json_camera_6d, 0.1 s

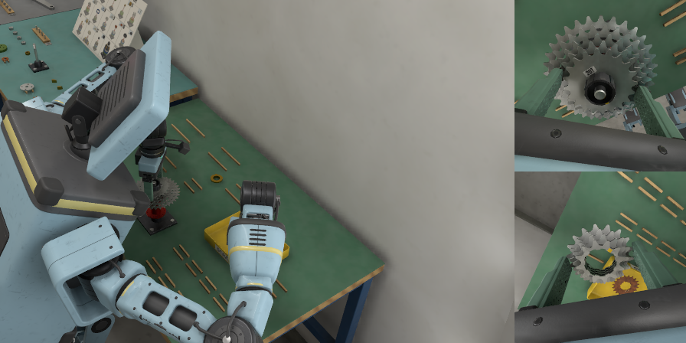R -17 212 1280, -9 76 64, -99 -15 5, 74. L -289 37 1547, -8 76 65, -13 64 -76, 88. Base. Camera 1192, 7 -76 -65
{"right": {"position": [-0.017, 0.212, 1.280], "rotation": [-0.136, 0.631, -0.764, -0.987, -0.153, 0.049], "gripper": 0.074}, "left": {"position": [-0.289, 0.037, 1.547], "rotation": [0.988, 0.148, -0.044, -0.129, 0.637, -0.760], "gripper": 0.088}, "base": [0.000, 0.000, 0.000]}

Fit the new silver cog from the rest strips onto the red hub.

{"right": {"position": [-0.017, 0.212, 1.280], "rotation": [-0.136, 0.631, -0.764, -0.987, -0.153, 0.049], "gripper": 0.063}, "left": {"position": [-0.289, 0.037, 1.547], "rotation": [0.988, 0.150, -0.043, -0.129, 0.637, -0.760], "gripper": 0.092}, "base": [0.000, 0.000, 0.000]}
